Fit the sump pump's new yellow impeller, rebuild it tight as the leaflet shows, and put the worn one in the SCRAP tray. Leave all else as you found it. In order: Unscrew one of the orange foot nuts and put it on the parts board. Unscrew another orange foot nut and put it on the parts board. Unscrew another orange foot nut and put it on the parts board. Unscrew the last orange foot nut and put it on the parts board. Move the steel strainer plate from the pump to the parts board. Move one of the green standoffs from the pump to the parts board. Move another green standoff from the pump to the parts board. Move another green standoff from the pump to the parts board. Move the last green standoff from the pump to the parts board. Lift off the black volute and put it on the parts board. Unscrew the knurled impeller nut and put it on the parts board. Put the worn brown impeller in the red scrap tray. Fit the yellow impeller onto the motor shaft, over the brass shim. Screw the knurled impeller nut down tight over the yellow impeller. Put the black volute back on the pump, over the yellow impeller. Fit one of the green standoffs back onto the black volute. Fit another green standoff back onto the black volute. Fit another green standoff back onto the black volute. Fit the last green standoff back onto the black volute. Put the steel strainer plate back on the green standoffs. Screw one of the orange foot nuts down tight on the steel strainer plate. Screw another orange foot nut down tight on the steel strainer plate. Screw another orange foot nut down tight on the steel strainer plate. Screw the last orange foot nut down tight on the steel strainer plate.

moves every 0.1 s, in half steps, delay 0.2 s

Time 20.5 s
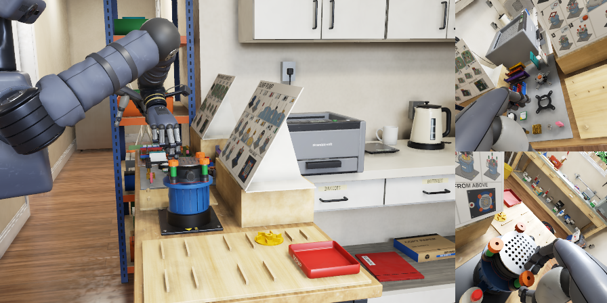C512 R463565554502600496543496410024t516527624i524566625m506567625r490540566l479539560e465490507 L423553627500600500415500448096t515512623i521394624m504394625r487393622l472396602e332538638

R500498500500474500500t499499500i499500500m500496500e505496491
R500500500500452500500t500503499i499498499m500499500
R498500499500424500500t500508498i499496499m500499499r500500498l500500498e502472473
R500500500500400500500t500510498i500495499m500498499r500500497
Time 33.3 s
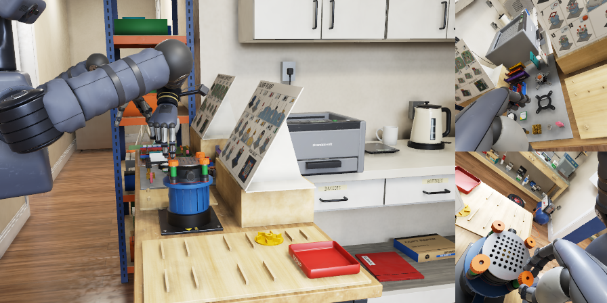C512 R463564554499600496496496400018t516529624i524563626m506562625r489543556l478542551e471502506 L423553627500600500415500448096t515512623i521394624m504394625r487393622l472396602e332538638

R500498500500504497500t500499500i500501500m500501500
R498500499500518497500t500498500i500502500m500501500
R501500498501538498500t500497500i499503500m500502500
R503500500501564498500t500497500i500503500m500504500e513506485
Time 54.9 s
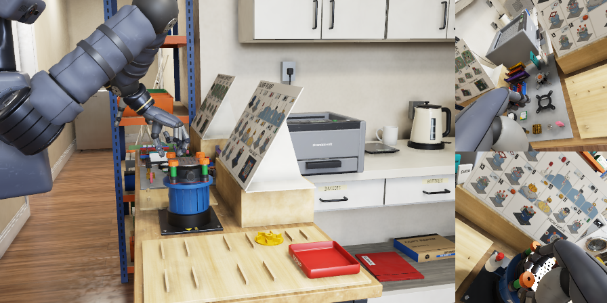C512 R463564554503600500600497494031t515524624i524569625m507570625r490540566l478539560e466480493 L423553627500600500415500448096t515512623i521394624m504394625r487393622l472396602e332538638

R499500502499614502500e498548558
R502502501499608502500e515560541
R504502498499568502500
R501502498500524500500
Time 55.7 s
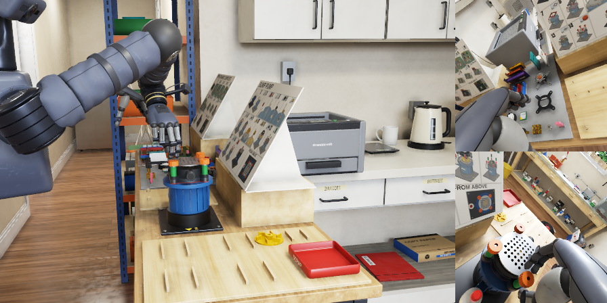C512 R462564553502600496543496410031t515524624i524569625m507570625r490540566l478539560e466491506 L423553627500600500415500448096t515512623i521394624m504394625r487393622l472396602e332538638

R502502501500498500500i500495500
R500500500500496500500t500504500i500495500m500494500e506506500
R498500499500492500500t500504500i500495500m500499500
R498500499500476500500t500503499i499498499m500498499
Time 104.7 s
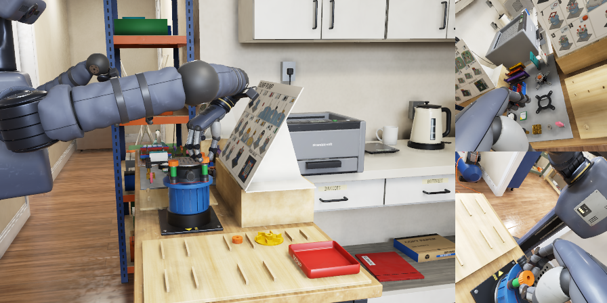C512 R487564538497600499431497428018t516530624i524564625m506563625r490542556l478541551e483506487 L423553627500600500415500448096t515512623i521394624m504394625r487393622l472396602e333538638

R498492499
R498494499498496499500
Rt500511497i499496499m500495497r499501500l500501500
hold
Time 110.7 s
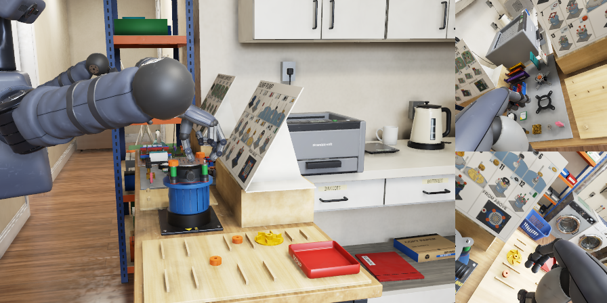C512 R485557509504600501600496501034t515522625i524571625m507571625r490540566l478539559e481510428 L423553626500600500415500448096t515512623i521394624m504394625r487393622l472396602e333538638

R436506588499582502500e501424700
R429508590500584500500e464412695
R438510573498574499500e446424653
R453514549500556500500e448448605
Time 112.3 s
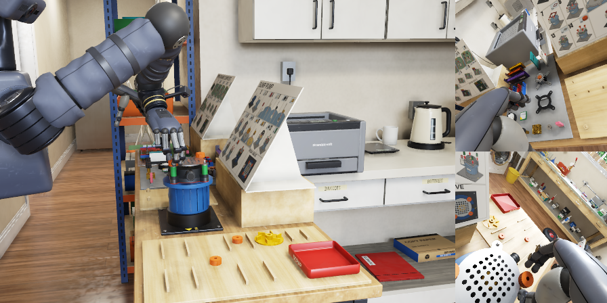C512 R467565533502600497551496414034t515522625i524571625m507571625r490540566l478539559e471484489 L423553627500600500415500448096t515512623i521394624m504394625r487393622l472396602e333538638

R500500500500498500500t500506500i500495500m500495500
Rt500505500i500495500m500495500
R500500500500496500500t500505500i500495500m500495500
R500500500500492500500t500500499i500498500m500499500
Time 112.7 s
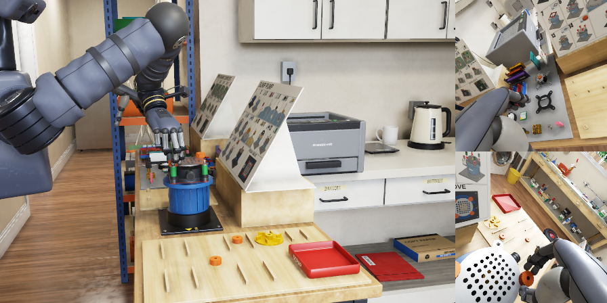C512 R466565534502600497553496415022t515529625i524565625m507565626r490540566l478539559e471484489 L423553627500600500415500448096t515512623i521394624m504394625r487393622l472396602e333538638

R500500500500476500500t500505498i499498499m500498498
R500500500500454500500t501510497i499496499m500496498r500501498l501501498
R500500500500424500500t501514496i499494498m499494497r500500497
R500500500500400500500t500513497m500494498l501501497e510486445
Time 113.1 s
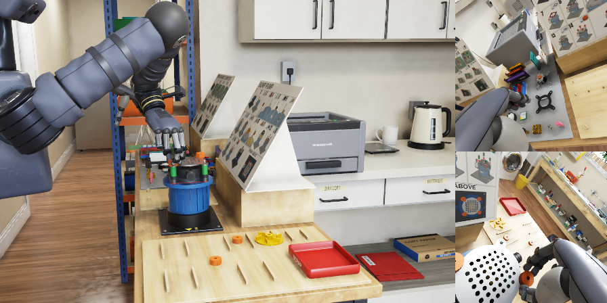C512 R467565534502600497573496432020t516530624i524565626m506564625r490540565l479540558e472483487 L423553627500600500415500448096t515512623i521394624m504394625r487393622l472396602e333538638

R501498498501390498500t498512497r500500497
R501498498503388500500r500500497l500500498
R501500498500388500500r500500497l500500498e528516387
R500498500500388500500
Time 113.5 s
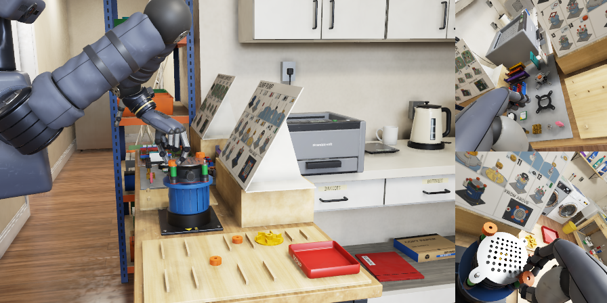C512 R466565534503600500600497498018t517530624i524564625m506564625r490540562l479540556e475483471 L423553627500600500415500448096t515512623i521394624m504394625r487393622l472396602e333538638

R500498500500392500500r500501497l500501498e517542368
R500500500503396500500
R502498501503408500500e496536400
R502498501501422498500i499496499r500501498l500501498
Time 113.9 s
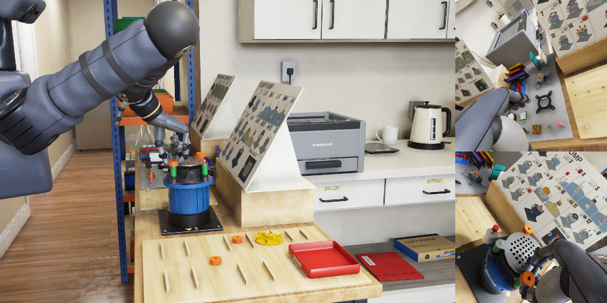C512 R466565533502600503563497578018t515530624i524563625m506564625r490541558l478541553e479491444 L423553627500600500415500448096t515512623i521394624m504394625r487393622l472396602e333538638

R502500501500428500500e492518451
R502500501500430500500
R500498503502434501500r500501499e508538475
R500498503502436501500e521566484
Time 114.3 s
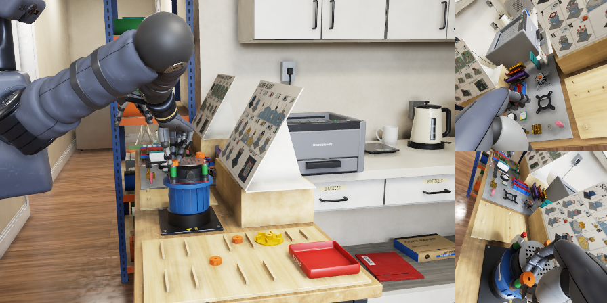C512 R467565533501600503513497599019t515530624i524563625m507564625r490542556l478542551e477496432 L423553627500600500415500448096t515512623i521394624m504394625r487393622l472396602e333538638

R500498503502434501500e527580496
R500500503500426500500e531590513
R500500503500420500500e531588534
R500500503499410502500
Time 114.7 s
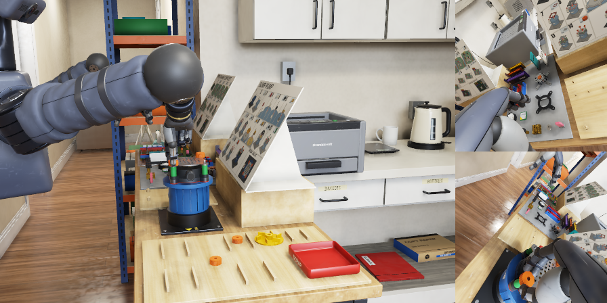C512 R467565533499600504469496595019t516530625i524563625m507563625r490542556l478542551e482512431 L423553627500600500415500448096t515512623i521394624m504394625r487393622l472396602e333538638

R500500503499398502500
R497500503499388502500t497512496r500501500
R497498503499386502500
R497498503499386502500e512512615
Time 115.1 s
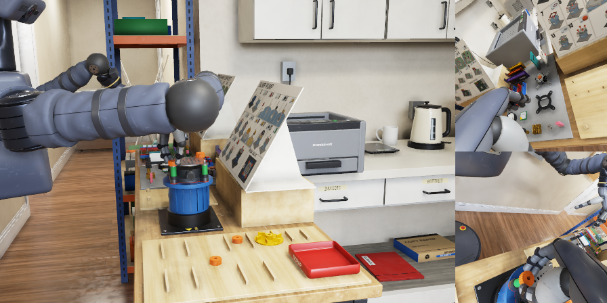C512 R467565533497600502413497549018t516530624i524564625m507564625r490542556l478542551e488522445 L423553627500600500415500448096t515512623i521394624m504394625r487393622l472396602e333538638

R496498505499384502500e502492615
R495498503497384500500e493484610
R495498503498386499500e484462602
R495498503498386499500e473426590
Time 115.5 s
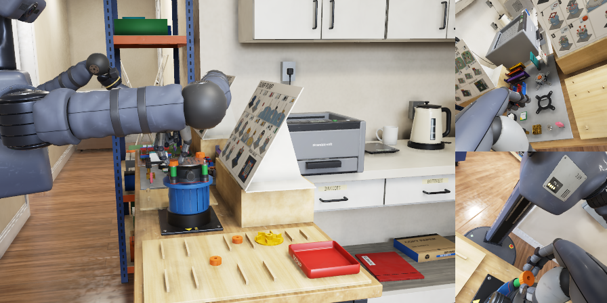C512 R467565533496600500406496466019t515530624i524564625m507564625r490543556l478542551e490522469 L423553627500600500415500448096t515512623i521394624m504394625r487393622l472396602e333538638

R494498500497384497500e461400580
R494498500497384497500e453398568
R496498499497386497500e459424549
R496498499498408499500e474458528
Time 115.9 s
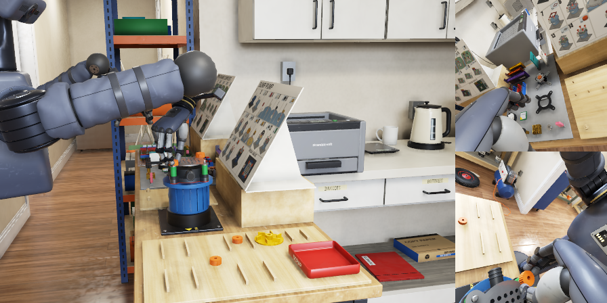C512 R467565534498600498465497406018t515531624i524564625m507564625r490543556l478542551e483503485 L423553627500600500415500448096t515512623i521394624m504394625r487393622l472396602e333538638

R497498500497452500500
R498498499
hold
hold
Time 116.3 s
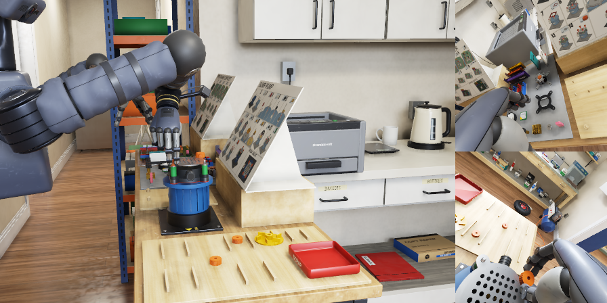C512 R467565534499600497506497400018t515530624i524564625m507564625r490543556l478542551e479498488 L423553627500600500415500448096t515512623i521394624m504394625r487393622l472396602e333538638

R498498499498502499500t499506499i500497499m500497499
R498498499500506500500t500501500i500499500m500499500
R498498499500524500500t500499500i500502500m500501500
R498498499500548500500t500498500i500503500m500503500
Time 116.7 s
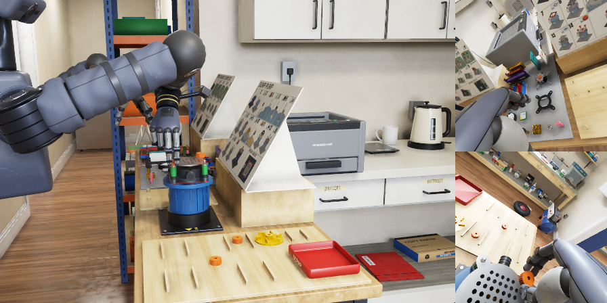C512 R467564534500600496504496400020t515529624i524564625m507564625r490543556l478542551e480498488 L423553627500600500415500448096t515512623i521394624m504394625r487393622l472396602e333538638

R498500499500576500500t500497500i500504500m500504500e507504485
R501500498500600500500
R503500500500612500500e516502450
R501500498500612500500t500499500m500501500r500498503l501498502
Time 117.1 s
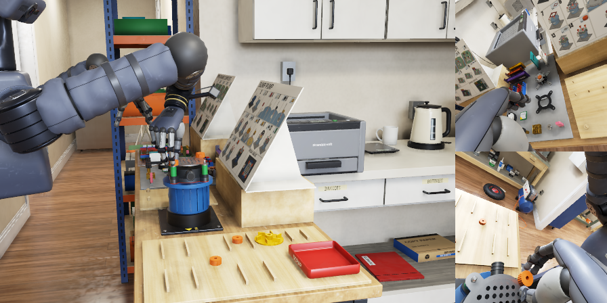C512 R466564534498600497451496413027t515526624i524568625m507568626r490543556l478542551e482500484 L423553627500600500415500448096t515512623i521394624m504394625r487393622l472396602e333538638

R501498498500612500500t500499500r500497504l500499503
R500500497502612501500i499501500r500498506l501498505e527536397
R500500497502614501500t500499500l500499503
R500500497500614500500e507526383
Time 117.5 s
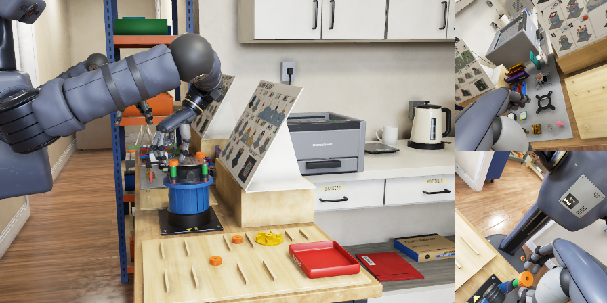C512 R466564534496600499402496479029t515525624i524569625m507569626r490540560l478540554e486503467 L423553627500600500415500448096t515512623i521394624m504394625r487393622l472396602e333538638

R500498497501612498500r500500502l500500502
R498498499503612500500r500500502
R498498499503606500500r500500502e470472409
R498500499501600498500r500500502l501500502
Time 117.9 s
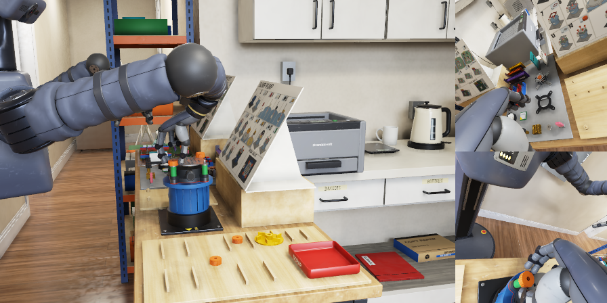C512 R467564534497600501421497561030t515525624i523570625m507569626r490540564l478540557e485505443 L423553627500600500415500448096t515512623i521394624m504394625r487393622l472396602e333538638

R497498500503588500500e462442455
R497498500503572500500
R497498500501562498500e455414504
R499500502500558500500
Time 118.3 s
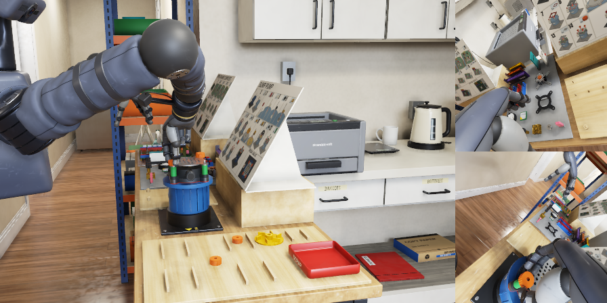C512 R467564533499600504476496597030t515525624i523570625m507569626r490540566l479539559e477493433 L423553627500600500415500448096t515512623i521394624m504394625r487393622l472396602e333538638

R500500500500552500500e446410536
R498500499500544500500e465446526
R497500497500540500500e487480512
R500500500500540500500e509508502
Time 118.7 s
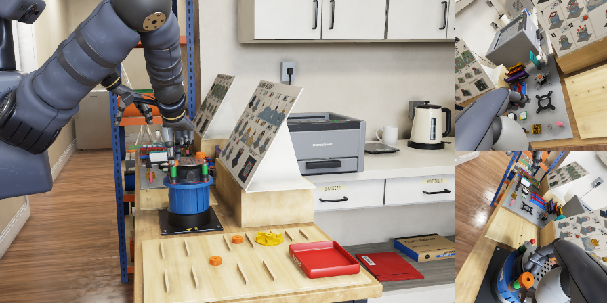C512 R466564534500600504514496599030t515525624i523570625m507569626r490540566l479539559e467476439 L423553627500600500415500448096t515512623i521394624m504394625r487393622l472396602e333538638

R502500501500542500500e521526500
R502500501500552500500e532536509
R499498502500574500500e538536535
R499498502500594500500
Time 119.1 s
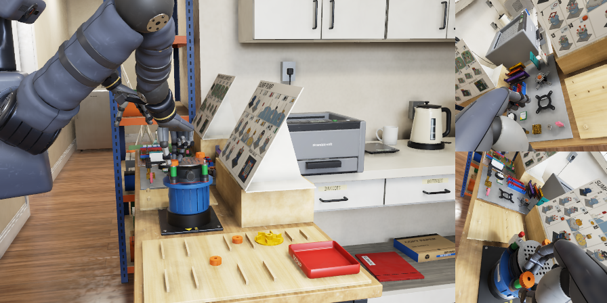C512 R467565533502600503546496589030t515525624i523570625m507569626r490540566l479539559e471480440 L423553627500600500415500448096t515512623i521394624m504394625r487393622l472396602e333538638

R500500503500606500500
R497500503497610500500e476456634
R497500503497612500500
R500500500498614499500e463478621
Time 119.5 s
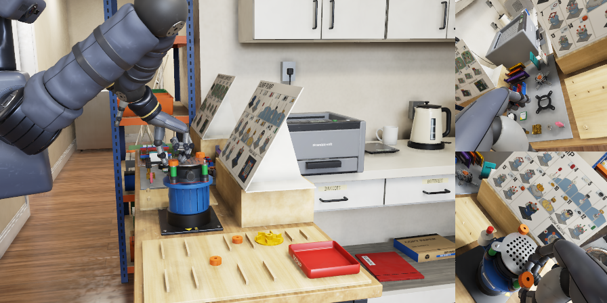C512 R467564534503600502595497532030t515525624i523570625m507569626r490540566l479539559e472477461 L423553627500600500415500448096t515512623i521394624m504394625r487393622l472396602e333538638

R501502498499614502500
R498502499499614502500e498526582
R497502500499614502500
R500502500499602502500e492516553
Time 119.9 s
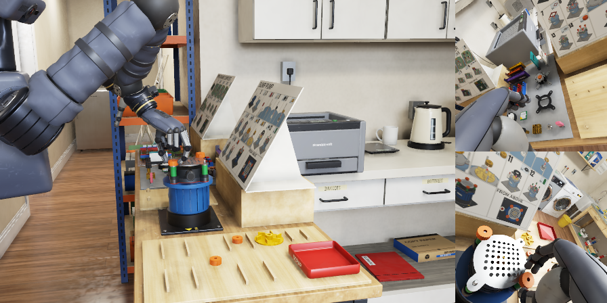C512 R467564534503600499580496440030t515525624i523570625m507569626r490540566l479539559e468477483 L423553627500600500415500448096t515512623i521394624m504394625r487393622l472396602e333538638

R500500500499560502500
R497498500499520502500
hold
hold
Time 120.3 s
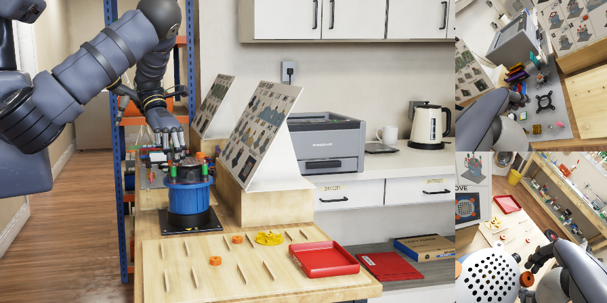C512 R466564534502600497552496415030t515525624i523570625m507569626r490540566l479539559e467479490 L423553627500600500415500448096t515512623i521394624m504394625r487393622l472396602e333538638

R503502500t500505500i500495500m500494500
R503502500500498500500
R501502498500496500500t500505500i500495500m500494500
R498500499500492500500t501500500i500495500m500499500
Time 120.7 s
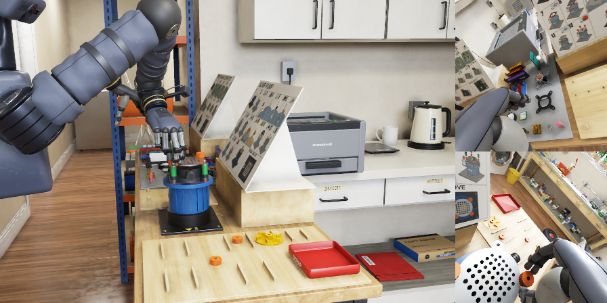C512 R467564534502600497552496415023t515528625i523566625m507565626r490540566l479539559e467479490 L423553627500600500415500448096t515512623i521394624m504394625r487393622l472396602e332538638

R498500499500474500500i500495500
R500500500500452500500t500504499i500499499m499497499
R500500500500424500500t500509498i500498499m499494498r500500498l500500499e500484466
R498500499500400500500t499510498i500497499r500500497l500500497
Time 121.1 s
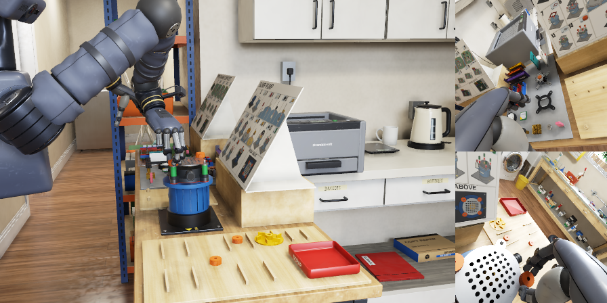C512 R467565533502600497569496427021t516528625i524563626m506564626r490540566l479539559e467478488 L423553627500600500415500448096t515512623i521394624m504394625r487393622l472396602e332538638

R498498499501390498500t499510498r500500497
R500498497502388501500t499510497i499495498m500494497r500500497l501500498e523502404
R501498498502388501500t499511497m500493497r500500497l501501498
R501500498500390500500t499512496r500500497l501501498e531530374
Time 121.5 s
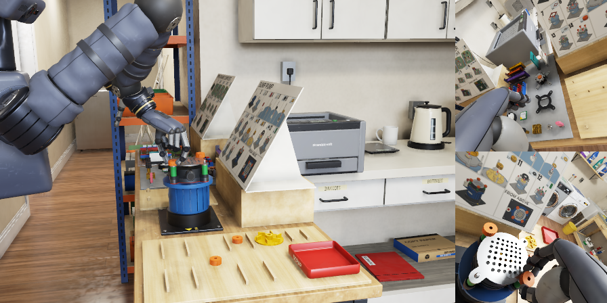C512 R467565534503600500599497510018t516529624i524563625m506563625r490540562l479540556e471476472 L423553627500600500415500448096t515512623i521394624m504394625r487393622l472396602e333538638

R500498497501394498500r500500497l500500498
R500498497503398500500r500500497l500500498e515550374
R501498498502410501500t499511497i499495499l500500498
R501498498500424500500e494522432
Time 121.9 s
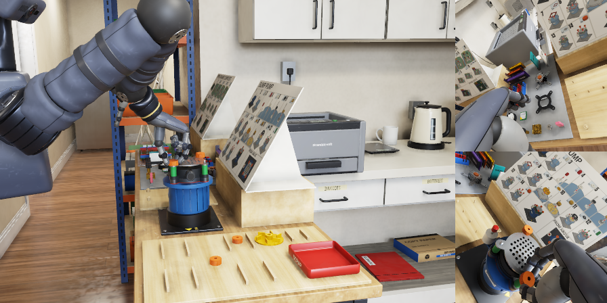C512 R466565533503600502569497572018t516530624i524563625m506563625r490540559l479540554e475485445 L423553627500600500415500448096t515512623i521394624m504394625r487393622l472396602e333538638

R502500501500432500500r499501499l500501498
R502498501502436501500
R503498500502438501500e514552468
R503498500502440501500r500501499e528580476
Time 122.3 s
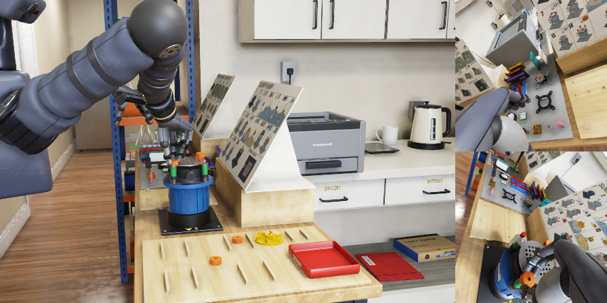C512 R466565533501600503522497598018t515529624i523562625m506563625r490541557l478541551e475490433 L423553627500600500415500448096t515512623i521394624m504394625r487393622l472396602e333538638

R502498501502440501500e531588485
R502498501500432500500e533590502
R502498501500422500500t499512497r500502499e534594521
R502500501500416500500e532580540
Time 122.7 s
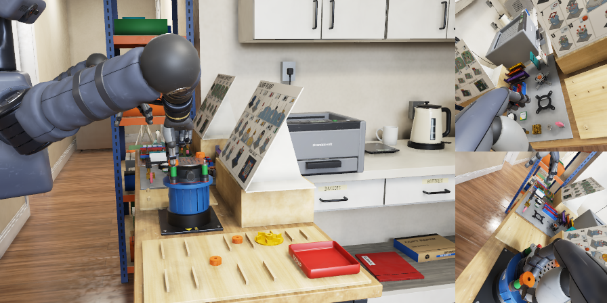C512 R467565533499600504474496597018t515529624i523563625m506563625r490541556l478541551e481508430 L423553627500600500415500448096t515512623i521394624m504394625r487393622l472396602e333538638

R502500501500404500500
R502498501500392500500
R500498503500386500500e521512605
R500500503500386500500
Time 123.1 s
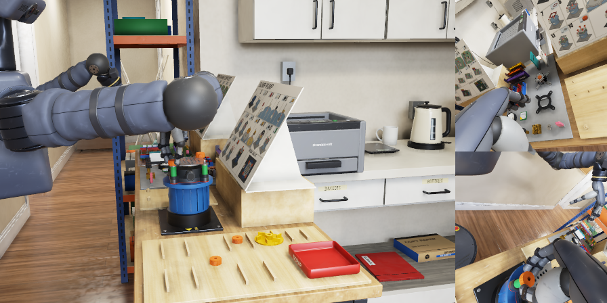C512 R467564533497600503417496556018t515530624i523563625m506563625r490543556l478541551e488521443 L423553627500600500415500448096t515512623i521394624m504394625r487393622l472396602e333538638

R500498503498386499500e507498616
R497498503497386497500e498488614
R497500503497386497500e490484604
R497498503498384499500e479452595
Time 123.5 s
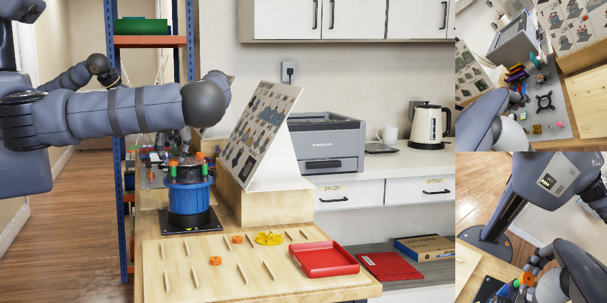C512 R467564533496600500403496474018t515530624i523563625m506563625r490543556l478541551e490521466 L423553627500600500415500448096t515512623i521394624m504394625r487393622l472396602e333538638

R497498503498384499500t498512497e467412582
R496498502498386496500e456396570
R497498500498386496500e456412555
R497498500497394497500e461430537
